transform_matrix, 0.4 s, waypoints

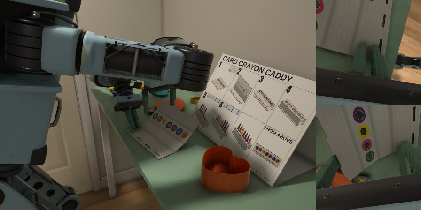R 447 -70 90, -4 0 -100, -100 -7 4, 110. L 358 -30 19, -6 -69 -72, -99 -6 15, 10. Base. Camera -2 -818 500, 46 78 -42, 86 -52 -2
right matrix: 0.068 -0.997 -0.036 0.447 -0.998 -0.069 0.002 -0.070 -0.004 0.036 -0.999 0.090; gripper: 0.110
left matrix: 0.147 -0.987 -0.061 0.358 -0.720 -0.065 -0.691 -0.030 0.678 0.146 -0.721 0.019; gripper: 0.010
base: 0.000 0.000 0.000

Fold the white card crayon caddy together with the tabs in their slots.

right matrix: 0.075 -0.996 -0.047 0.435 -0.997 -0.075 0.003 -0.070 -0.007 0.047 -0.999 0.103
left matrix: 0.150 -0.987 -0.063 0.358 -0.727 -0.067 -0.683 -0.030 0.670 0.148 -0.728 0.014
